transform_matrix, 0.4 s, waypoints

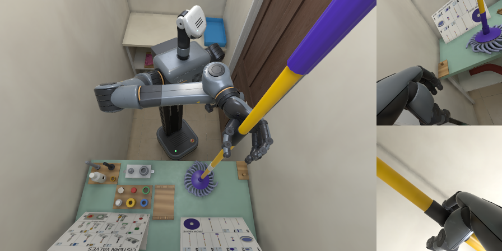R 618 -219 1699, 66 -76 0, 76 66 2, 33, tips 17 11 124, 25 62 123, 6 59 124, -14 63 121. L 414 229 1014, 1 -1 -100, -97 25 -1, 44, tips 17 -17 123, 26 -77 124, 6 -77 125, -15 -78 121. Base. Camera 615 -398 2051, -33 29 -90, 56 82 6
right matrix: 0.012 0.755 0.655 0.618 0.014 0.655 -0.755 -0.219 -1.000 0.018 -0.002 1.699; gripper: 0.033; thumb: 0.017 0.011 0.124; index: 0.025 0.062 0.123; middle: 0.006 0.059 0.124; ring: -0.014 0.063 0.121
left matrix: -0.246 -0.969 0.009 0.414 -0.969 0.246 -0.005 0.229 0.003 -0.010 -1.000 1.014; gripper: 0.044; thumb: 0.017 -0.017 0.123; index: 0.026 -0.077 0.124; middle: 0.006 -0.077 0.125; ring: -0.015 -0.078 0.121
base: 0.000 0.000 0.000

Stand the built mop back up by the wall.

right matrix: 0.012 0.755 0.655 0.618 0.013 0.655 -0.755 -0.219 -1.000 0.018 -0.002 1.698; gripper: 0.011; thumb: 0.018 0.029 0.122; index: 0.025 0.053 0.122; middle: 0.006 0.057 0.123; ring: -0.014 0.061 0.121
left matrix: -0.246 -0.969 0.010 0.414 -0.969 0.246 -0.005 0.229 0.002 -0.011 -1.000 1.014; index: 0.027 -0.077 0.124; middle: 0.006 -0.077 0.124; ring: -0.016 -0.078 0.121
